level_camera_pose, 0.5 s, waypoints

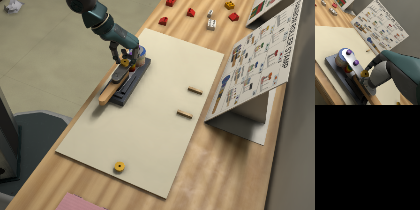R -37 656 694, 0 100 0, 99 0 -13, 14, tips 15 26 124, 15 66 125, 7 44 70. Base. Camera 763, 7 78 63, 100 -10 0
R491664424500600500599500487014t500500500i500500500m500500500 B500500500

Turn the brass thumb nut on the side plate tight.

R491664424500600500599500487006t482506500i518495500m500500499
